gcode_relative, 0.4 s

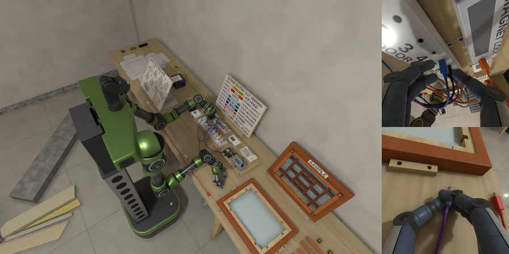R 445 -388 19, -17 -75 -64, -95 -4 30, 0, tips 0 -7 143, 12 -2 142, -12 13 147. L 667 23 80, -9 -63 -77, 85 -45 27, 25, tips 0 20 145, 12 -25 149, -12 -19 147. Base. Camera -28 -755 1360, 33 52 -79, 85 -53 0

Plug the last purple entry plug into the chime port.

T1 G91 G1 X15.7 Y8.9 Z58.8 A6.0 B-1.2 C0.0 S0.0
T1 M100 (thumb) 0.0 -11.3 7.3
T1 M100 (index) 0.0 8.7 4.3
T1 M100 (middle) 0.0 7.4 4.8
T2 G91 G1 X-13.6 Y29.0 Z44.7 A12.6 B-1.9 C0.6 S22.1
T2 M100 (index) 0.0 5.2 -1.4
